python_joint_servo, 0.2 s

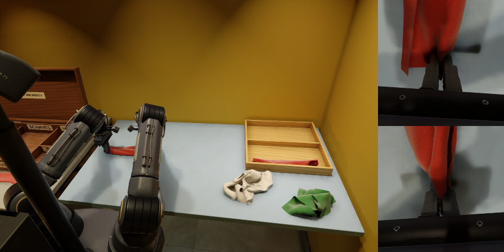R joints -16 67 3 61 -25 61 -59, 596 -26 793, 0 0 -100, 100 0 0, 4. L joints -31 74 -68 75 -130 -62 59, 580 217 794, 0 0 -100, -100 0 0, 5. Torso joints 465. Base. Camera -356 -468 1634, 81 18 -56, 17 -98 -7
right.servo_j([-0.272, 1.171, 0.058, 1.057, -0.445, 1.065, -1.026])
right.gripper.move(0.004)
left.servo_j([-0.542, 1.291, -1.185, 1.303, -2.262, -1.090, 1.032])
left.gripper.move(0.005)
torso.move(0.465)
base.move(0.000, 0.000, 0.000)

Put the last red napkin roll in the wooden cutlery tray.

right.servo_j([-0.271, 1.171, 0.058, 1.057, -0.444, 1.065, -1.026])
left.servo_j([-0.540, 1.292, -1.185, 1.302, -2.262, -1.091, 1.032])
left.gripper.move(0.006)
